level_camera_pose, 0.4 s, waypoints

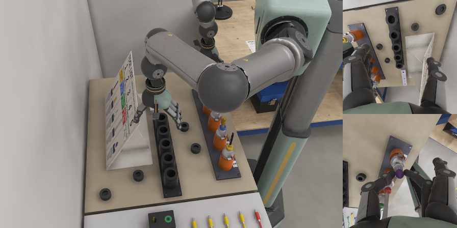R 168 926 1090, 8 100 4, 81 -9 59, 17, tips 0 -19 144, 23 78 145, 0 15 146, -23 86 142. L -39 799 692, 2 100 1, -100 2 6, 126, tips 0 73 145, 23 -72 147, 0 -72 147, -23 -72 147. Base. Camera 1951, 1 74 67, 100 -1 0
R542732522508600504581491559017t500500500i500500500m500500500r500500500 L490700423502600501400502506126t500500500i500500500m500500500r500500500 B500500500

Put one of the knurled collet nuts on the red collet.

R542728523508600504581491559030t500494500i500516491m500507500r500512491 L479707412503600501401503483099t500486499i500517500m500517499r500517499
